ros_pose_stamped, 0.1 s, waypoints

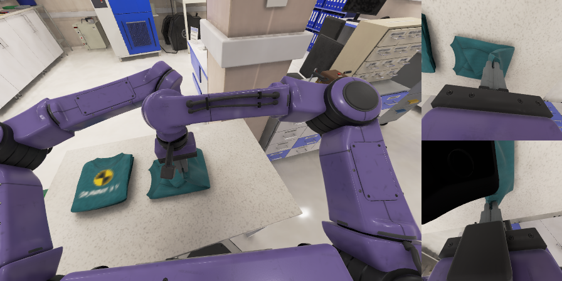R 348 60 159, -1 0 -100, 14 -99 0, 5. L 474 79 157, 2 0 -100, 15 -99 0, 3. Base. Head -5 50. Camera 127 -6 539, 64 -6 -77, -9 -100 0
right_pose: {position: {x: 0.3480, y: 0.0604, z: 0.1588}, orientation: {x: 0.997, y: 0.072, z: -0.006, w: 0.001}}
right_gripper: {position: 0.0053}
left_pose: {position: {x: 0.4735, y: 0.0792, z: 0.1572}, orientation: {x: -0.997, y: -0.074, z: -0.012, w: 0.000}}
left_gripper: {position: 0.0035}
base: {forward: 0.0000, left: 0.0000, turn_left: 0.000}
head: {pan: -0.088, tilt: 0.872}

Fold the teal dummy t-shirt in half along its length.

right_pose: {position: {x: 0.3433, y: 0.1210, z: 0.1288}, orientation: {x: 0.997, y: 0.080, z: 0.000, w: -0.004}}
right_gripper: {position: 0.0000}
left_pose: {position: {x: 0.4688, y: 0.1399, z: 0.1272}, orientation: {x: -0.997, y: -0.075, z: -0.026, w: 0.003}}
left_gripper: {position: 0.0017}
base: {forward: 0.0007, left: 0.0000, turn_left: 0.000}
head: {pan: -0.090, tilt: 0.872}
